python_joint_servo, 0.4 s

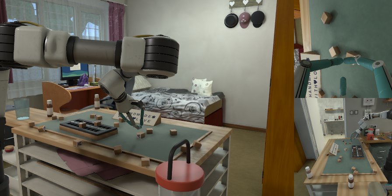R joints 82 67 -95 124 -141 63 100, 561 -247 77, 67 -1 -74, -65 47 -60, 26, tips 0 -7 199, 6 4 199, -39 23 200. Torso joints 487. Base. Camera -362 -863 398, 84 52 -17, 53 -85 0
arm.servo_j([1.427, 1.165, -1.660, 2.171, -2.457, 1.105, 1.745])
arm.gripper.move(0.026)
arm.move_thumb(0.000, -0.007, 0.199)
arm.move_index(0.006, 0.004, 0.199)
arm.move_middle(-0.039, 0.023, 0.200)
torso.move(0.487)
base.move(0.000, 0.000, 0.000)

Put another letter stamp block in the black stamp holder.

arm.servo_j([1.391, 1.192, -1.687, 2.203, -2.625, 1.152, 1.949])
arm.move_thumb(0.000, -0.006, 0.199)
arm.move_middle(-0.038, 0.022, 0.200)
torso.move(0.485)
